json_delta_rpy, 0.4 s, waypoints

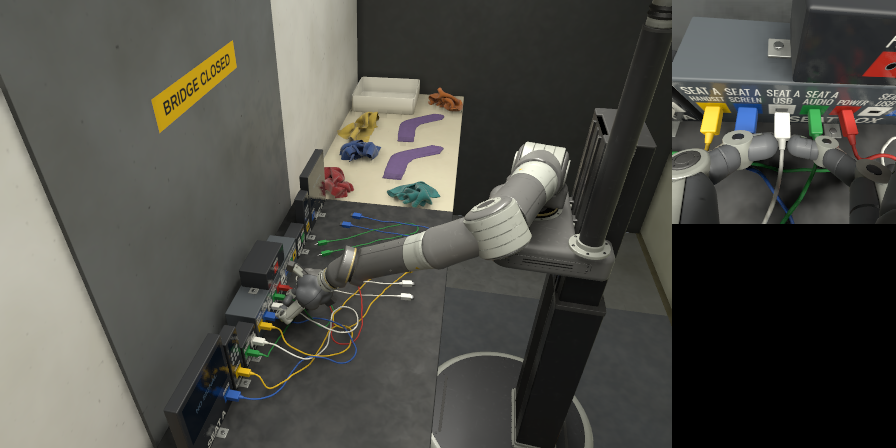R 673 267 50, 73 -3 -68, -1 -100 4, 9, tips 0 -19 159, 30 126 155, 0 14 161, -30 121 160. Camera 226 1206 1047, 24 -78 -58, -96 -27 -3

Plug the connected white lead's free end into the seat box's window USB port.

{"arm": {"position": {"x": 8.3, "y": -1.7, "z": -1.2}, "rotation": {"roll": -0.1, "pitch": 0.0, "yaw": -0.1}, "grip": 0.00, "thumb": {"thumb_x": 0.0, "thumb_y": 10.1, "thumb_z": -5.9}, "index": {"index_x": 0.0, "index_y": -0.5, "index_z": -0.5}, "middle": {"middle_x": 0.0, "middle_y": -16.1, "middle_z": -9.1}, "ring": {"ring_x": 0.0, "ring_y": 5.0, "ring_z": -5.0}}}
